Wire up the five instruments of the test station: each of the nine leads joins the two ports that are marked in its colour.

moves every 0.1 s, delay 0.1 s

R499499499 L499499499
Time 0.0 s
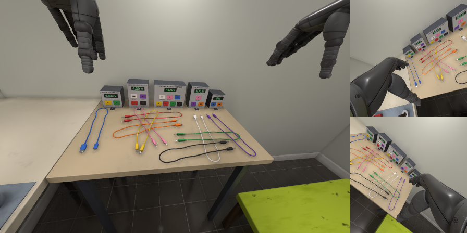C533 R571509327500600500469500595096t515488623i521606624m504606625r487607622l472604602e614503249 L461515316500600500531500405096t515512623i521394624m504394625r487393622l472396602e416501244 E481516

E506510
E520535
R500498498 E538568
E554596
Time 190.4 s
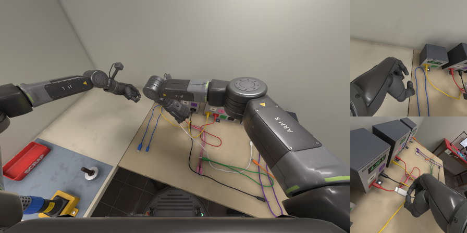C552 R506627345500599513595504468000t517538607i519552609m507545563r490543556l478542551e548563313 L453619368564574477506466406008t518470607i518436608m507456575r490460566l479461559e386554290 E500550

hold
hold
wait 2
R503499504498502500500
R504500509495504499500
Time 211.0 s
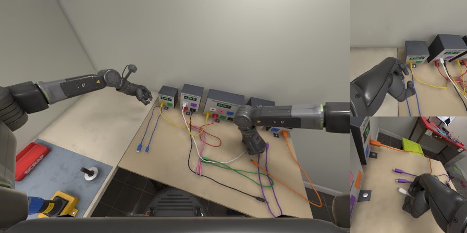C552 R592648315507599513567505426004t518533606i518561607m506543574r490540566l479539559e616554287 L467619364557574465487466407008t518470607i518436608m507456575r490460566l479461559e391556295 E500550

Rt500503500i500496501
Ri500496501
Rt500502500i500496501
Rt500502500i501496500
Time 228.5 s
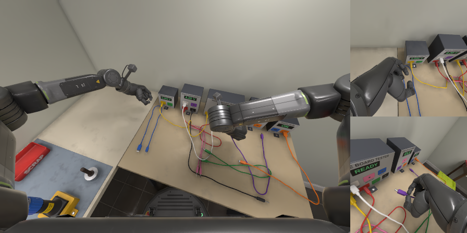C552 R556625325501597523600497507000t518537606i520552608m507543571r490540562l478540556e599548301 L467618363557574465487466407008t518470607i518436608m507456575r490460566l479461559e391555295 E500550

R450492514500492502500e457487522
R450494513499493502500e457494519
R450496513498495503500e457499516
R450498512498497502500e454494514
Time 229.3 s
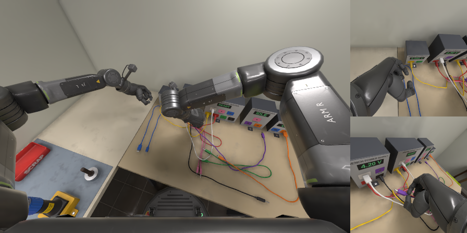C553 R514623337494599515599504512000t518537606i520552608m507543571r490540562l478540556e562545314 L467618363557574465487466407008t518470607i518436608m507456575r490460566l479461559e392555295 E500550

R483502509492515502500
R498504505493516502500
R509503503494517502500
R512503502495517501500
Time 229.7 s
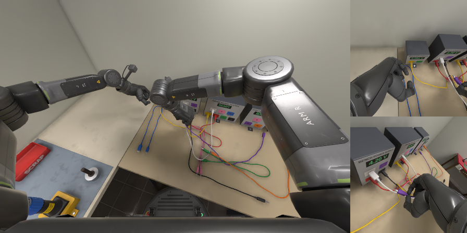C552 R511625339494600505599506488000t518537606i520552608m507543571r490540562l478540556e556550314 L468619363557574465487466407008t518470607i518436608m507456575r490460566l479461559e392556295 E500550

R514504501496515501500
R513505500496513501500
R511505500497510501500
R507504500498506501500
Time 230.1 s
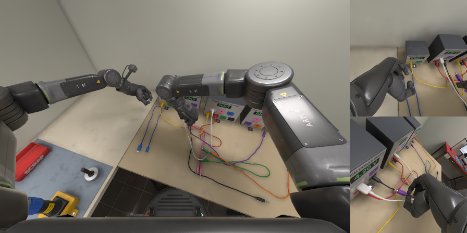C552 R515627340494600501595506470000t518537606i520552608m507543571r490540562l478540556e558553314 L468619363557574465487466407008t518470607i518436608m507456575r490460566l479461559e392556295 E500550

hold
R501500499500501500500
R501499499
hold
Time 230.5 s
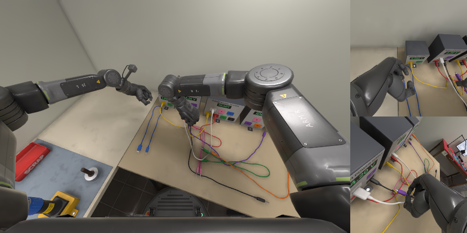C552 R516628340493600500594506466000t518537606i520552608m507543571r490540562l478540556e559554314 L467619363557574465487466407008t518470607i518436608m507456575r490460566l479461559e392556295 E500550

hold
hold
hold
R502499499
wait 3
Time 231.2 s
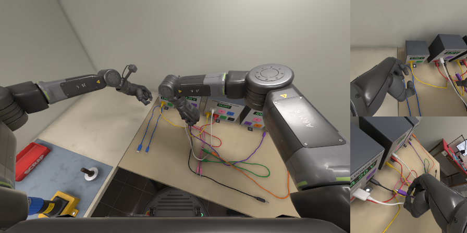C552 R517628340493600500594506466000t518537606i520552608m507543571r490540562l478540556e559554314 L467619363557574465487466407008t518470607i518436608m507456575r490460566l479461559e392556295 E500550

R504500507502502499500
R507501516503504499500
R509503525505505498500
R511504529506506498500
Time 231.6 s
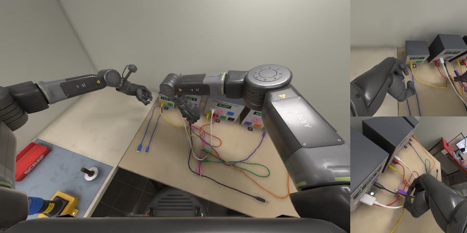C552 R519629346495600504592506462000t518537606i520552608m507543571r490540562l478540556e558555314 L467619363557574465487466407008t518470607i518436608m507456575r490460566l479461559e392556295 E500550

R509503524504504498500
R507501515502502499500t500505498i500495497m500500499r500501500
R503500506
Rt501506497i501494496m500500498r500501499l501500499
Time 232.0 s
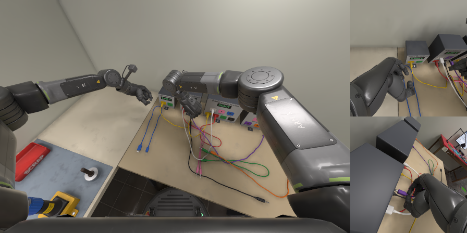C552 R522630354497600508591506459000t517537606i519552608m507543570r490541562l478540556e555556314 L468619363557574465487466407008t518470607i518436608m507456575r490460566l479461559e392556295 E500550

R501499499t501507497
Ri501493496r500500498l500501498
Rt501508496i502492495m500501498
Rt501509496
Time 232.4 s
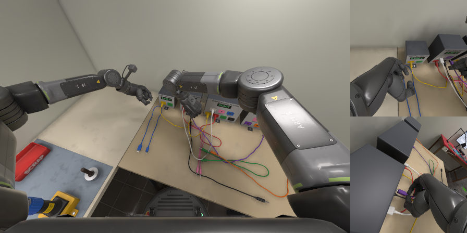C552 R522630354497600508591506459000t517537606i519552608m507544568r490541560l478540554e555556314 L467619363557574465487466407008t518470607i518436608m507456575r490460566l479461559e392556295 E500550

R501499500t501509495i502491494r500501499
R501499501500501500500t501510495m500500499r500501499l501500499
R502499502499502500500
R502499503t502511494i502489493m500500498r500500499
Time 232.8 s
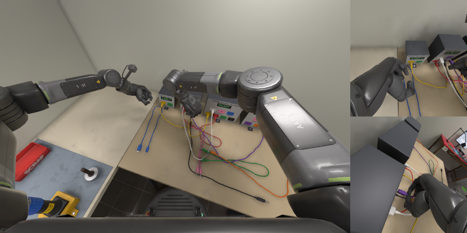C552 R522630355498600508590505458000t517538606i519552608m507544566r490542559l479541554e554556314 L467619363557574465487466407008t518470607i518436608m507456575r490460566l479461559e392556295 E500550

R502499503
R502499503500501500500t502512493i502488492r499501498l500501499
R502499502
R502499502t502514492i502487491m500500499l500501499
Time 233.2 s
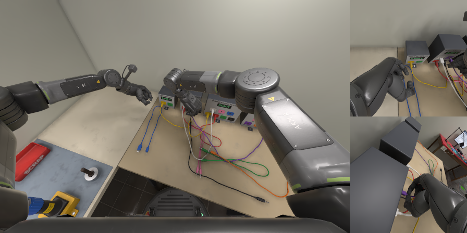C552 R522630357498600507590505456000t517538606i520552608m507544565r490543558l479541553e553557314 L467619363557574465487466407008t518470607i518436608m507456575r490460566l479461559e392556295 E500550

R502499503
R502499503
R502498503
Rm500501499r500500499l500500499
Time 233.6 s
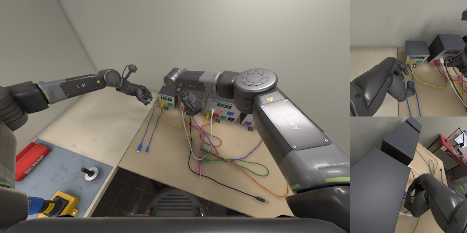C552 R522631358498600507590505456000t517538606i520552608m507544564r489543557l478542552e553557314 L468619363557574465487466407008t518470607i518436608m507456575r490460566l479461559e392556295 E500550

R503499502 L501499499
R503499502
hold
hold
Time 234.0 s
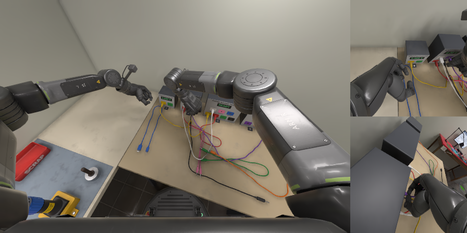C552 R522631358498600507590505456000t517538606i520552608m507545563r490543556l478542551e552557314 L468619363557574465487466407008t518470607i518436608m507456575r490460566l479461559e392556295 E500550

R503497504
R505496506501500500500
R506495508502500500500
R506496510503501499500
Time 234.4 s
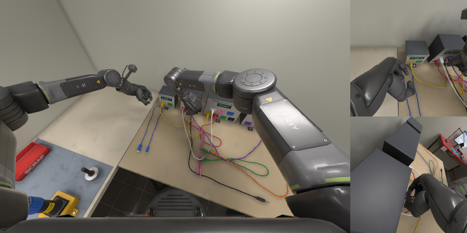C552 R523630359497600507590505457000t516538606i520552608m507545563r490543556l478542551e552557314 L468619364557574465487466407008t518470607i518436608m507456575r490460566l479461559e392556296 E500550

R507497511503501499500
R507498512
R506498511
R505498509502500499500
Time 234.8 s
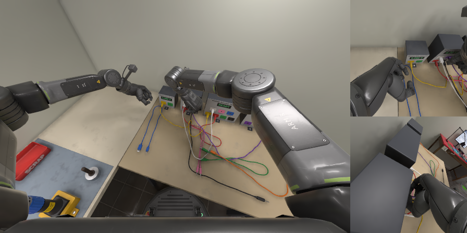C552 R523630361498600509590505457000t514539606i519552608m507545563r490543556l478542551e551557315 L468618364557574465487466407008t518470607i518436608m507456575r490460566l479461559e392556296 E500550

R504498505t505514491i503485490r500501499
R503498501
R502498499
hold
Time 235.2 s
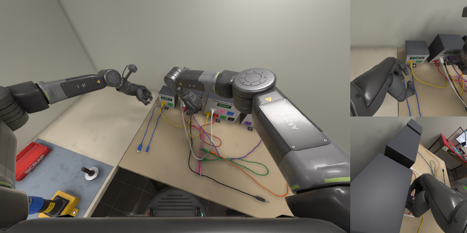C552 R523630360499599510590505457000t514539606i519552608m507545563r490543556l478542551e552557314 L468619363557574465487466407008t518470607i518436608m507456575r490460566l479461559e392556295 E500550

hold
hold
R502498498 L508498497500503500500
R501498496t505512493i503489492m500499501r500499501l500499501 L517499495500507500500
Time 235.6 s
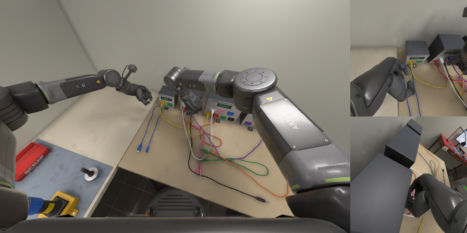C552 R523630360499599511590505457000t514538606i519552608m507545563r490543556l478542551e553557314 L468619363557574464486466407008t518470607i518436608m507456575r490460566l479461559e392556296 E500550

Rt504504497i501498496m500501503r500499502l500500503 L528499492500511500500
R500498496t503496499i499507499m499499509r500497506l501498507 L533499489500513500500
R500493494t503494500i499510500m500499506r500498506l501499504 L528498490500511500500
R502487493t502494501i499509501r500499504 L519499493500508500500
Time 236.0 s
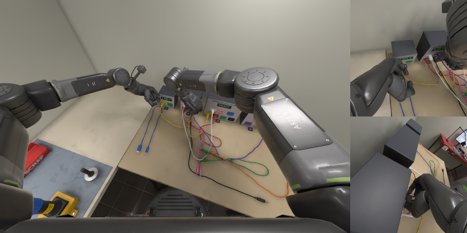C553 R523630359499599510590505457000t517537605i519556607m506544569r490541560l478540556e553556314 L478619359551574456472466410008t518470607i518436608m507456575r490460566l479461559e397557299 E500550

R507481489500501500500t500497501i499504501m500500502r500500502l500500502 L510498497
R515479484r500500502
R530487482500502500500m500500502r500500502
R544499481500503500500m500500502r500500502e543487495
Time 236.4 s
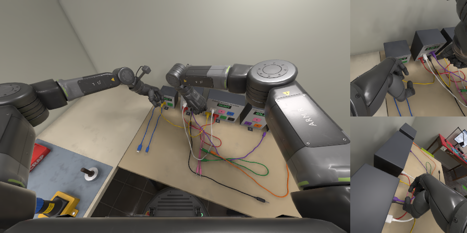C552 R529622353500599511589505455005t517532607i518562608m506544572r490540564l478540558e564550314 L482618359549574453468466412008t518470607i518436608m507456575r490460566l479461559e400558301 E500550

R552506481500504500500r500500502l501499501e545486492 Le501497501
R552506481500504500500m500500502e544490489
R551505480500504500500e546494485
R551506480500503500500
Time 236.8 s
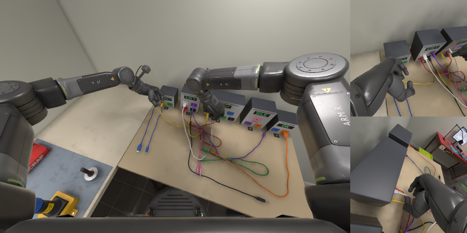C553 R548624346500599511587506451005t517532607i518562608m507544574r490540566l479539559e578546310 L482618359549574453468466412008t518470607i518436608m507456575r490460566l479461559e400557301 E500550

R550506482500503499500
R551507481500504499500
R549507481501504499500 L500499499
R550508480501504499500
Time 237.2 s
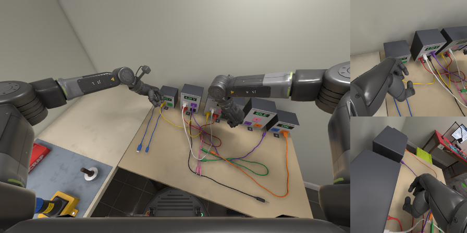C552 R569628339501599512584505447005t517532607i518562608m507544574r490540566l479539559e596545303 L482618359549574453468466412008t518470607i518436608m507456575r490460566l479461559e400557301 E500550

R550509481501505500500
R550510481500506499500
R548511481500506499500
R547513480501506499500
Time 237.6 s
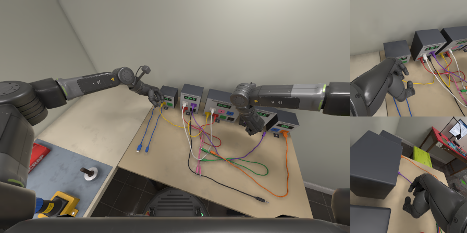C552 R593633330503599513580505440005t517532607i518562608m507544574r490540566l479539559e614547288 L481618359549574453468466412008t518470607i518436608m507456575r490460566l479461559e399557301 E500550

R542512482501506499500
R536511484501506499500
R525507489501504499500
R515504493500503499500
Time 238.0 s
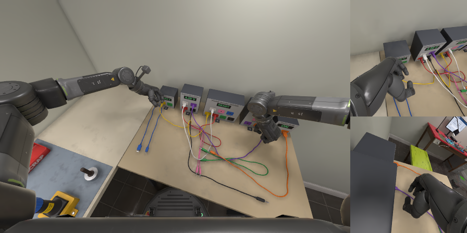C552 R608638324505599514575506434005t517532607i518562608m507544574r490540566l479539559e622549279 L481618359549574454468466412008t518470607i518436608m507456575r490460566l479461559e399557301 E500550

R506501496
hold
R499499499
hold
hold
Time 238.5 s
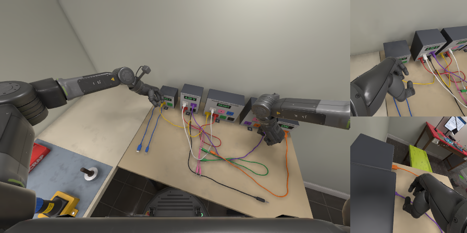C552 R610639323505599513574505433005t517532607i518562608m507544574r490540566l479539559e623550278 L481618359549574453468466412008t518470607i518436608m507456575r490460566l479461559e400557301 E500550

hold
R498498499
R497498499
hold
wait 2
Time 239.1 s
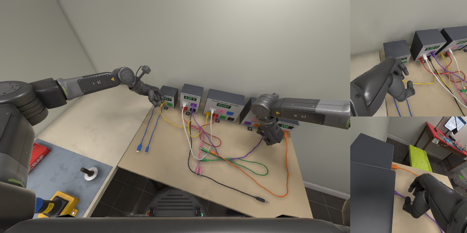C552 R609638323506599513574505433005t517532607i518562608m507544574r490540566l479539559e622550278 L481618359549574453468466412008t518470607i518436608m507456575r490460566l479461559e400557301 E500550

R502502503500499500500
R505505506500498500500
R507510509501498500500
R508513510501498500500e498513503
R506514507e497514504
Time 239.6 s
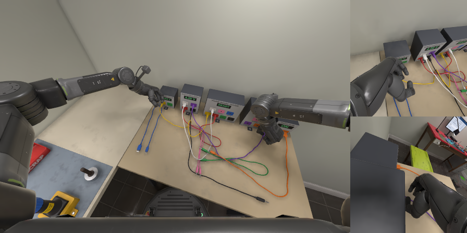C552 R612642326505599514575506435005t517532607i518562608m507544574r490540566l479539559e622552280 L481618359549574453468466412008t518470607i518436608m507456575r490460566l479461559e400557301 E500550

R503513502500499500500e497510504
R500508501e497505504
R499505499
hold
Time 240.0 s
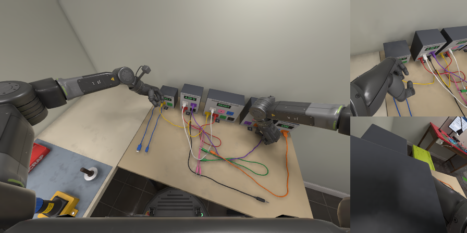C552 R613647327505599514576505436005t517532607i518562608m507544574r490540566l479539559e621555281 L481618359549574453468466412008t518470607i518436608m507456575r490460566l479461559e399557301 E500550

hold
Rt500503500i500497500
Rt500505500i501495500
Ri501495500
Ri501495500
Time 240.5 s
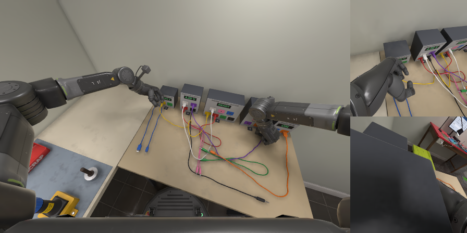C552 R613647328505599514576506436000t517536607i518558608m507544574r490540566l479539559e621555281 L481618359549574453468466412008t518470607i518436608m507456575r490460566l479461559e399557301 E500550

Ri500495500
Rt500501500i500495500
Rt500500499i500497499
Rt501507496i502492495m500500497r500500498l500500498
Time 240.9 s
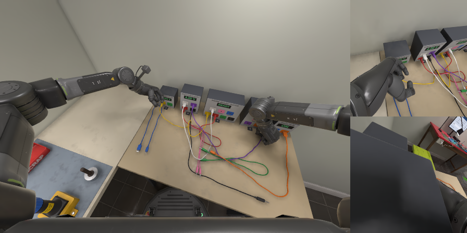C552 R613647328505599514576506436000t517537607i519554609m507544574r490540566l479539559e621555281 L481618359549574453468466412008t518470607i518436608m507456575r490460566l479461559e399557301 E500550

Rt502513492i503487491r500500497
Rt502514492i503487491m500500497r500500497l501500497
Rm500500497r500500497
Ri503487492m500500497r500500497l501501497
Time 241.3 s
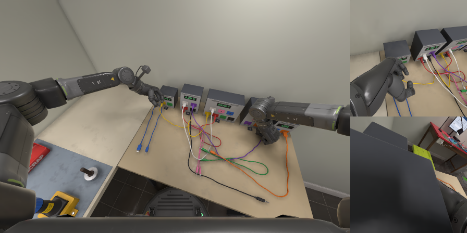C552 R613647328505599514576506436000t517538606i519552607m507544571r490540563l479539557e621555281 L481618359549574453468466412008t518470607i518436608m507456575r490460566l479461559e399557301 E500550

Rm500500497r500500497
Rt502514492m500500497r500500497l500500498
R499499499m500500497r500501497l500500498
R498499498
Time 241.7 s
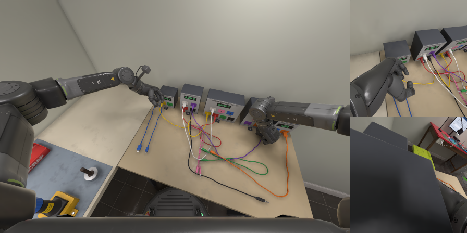C552 R613647328505599514576506436000t517538606i519551608m507544568r490540560l479540554e621555281 L481618359549574453468466412008t518470607i518436608m507456575r490460566l479461559e399557301 E500550

R497498496i503487491m500500497r500501498l500501498
R497493495
R497488496
R497485498m500501498r499501499l500501499
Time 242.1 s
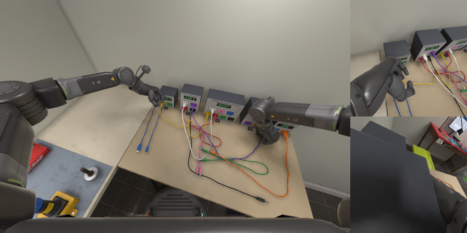C552 R612646326505599514576506436000t517538606i519551608m507544564r490541557l478541552e622554280 L481618359549574453468466412008t518470607i518436608m507456575r490460566l479461559e399557301 E500550

R498485498
R499487499
R499490499r500502499
R500494499
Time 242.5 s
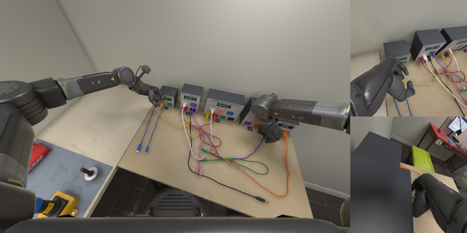C552 R611641326505599514576506436000t517538606i519551608m507545562r490542556l478542551e623552278 L481618359549574453468466412008t518470607i518436608m507456575r490460566l479461559e399557301 E500550

hold
hold
hold
R492496497500497500500
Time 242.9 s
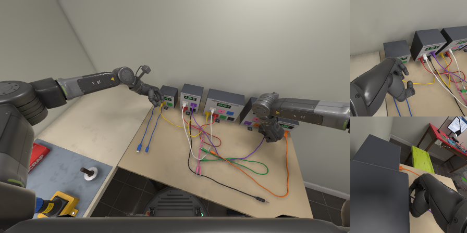C552 R612640326505599514576506436000t517538606i519551608m507545562r490543556l478542551e623552278 L481618359549574453468466412008t518470607i518436608m507456575r490460566l479461559e399557301 E500550

R484493493499493501500
R471488488498488502500
R461485484497484502500
R458484483497483502500
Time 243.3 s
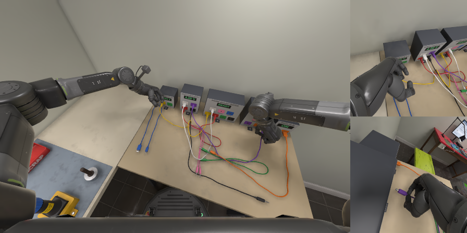C552 R601636322500599512585506448000t517538606i519551608m507545562r490543556l478542551e623551278 L481618359549574453468466412008t518470607i518436608m507456575r490460566l479461559e399557301 E500550

R461485485498485502500
R472489489498489501500
R483493493498493501500e494495507
R492497496
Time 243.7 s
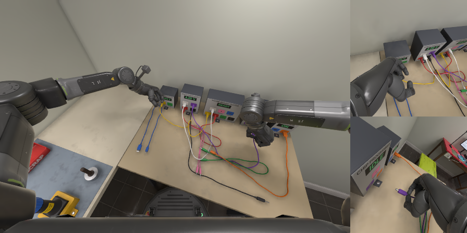C552 R589632317497600509593506463000t517538606i519551608m507545562r490543556l478542551e621549281 L481619359549574453468466412008t518470607i518436608m507456575r490460566l479461559e400557301 E500550

hold
R500499499500500500500
hold
hold
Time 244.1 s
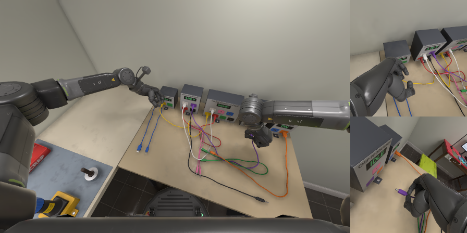C552 R588632317497600509593506464000t517538606i519551608m507545562r490543556l478542551e621549281 L481619359549574453468466412008t518470607i518436608m507456575r490460566l479461559e400558301 E500550

R499499499
R500501502
R502505506
R504510513501501500500
R505514519
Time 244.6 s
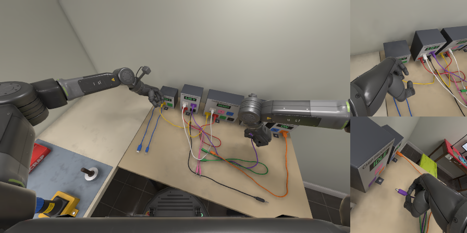C552 R589634320497600509593506463000t517538606i519551608m507545562r490543556l478542551e620550282 L481619359549574453468466412008t518470607i518436608m507456575r490460566l479461559e400558302 E500550

R506515522502501499500
R507514522
R506511519
R504505514
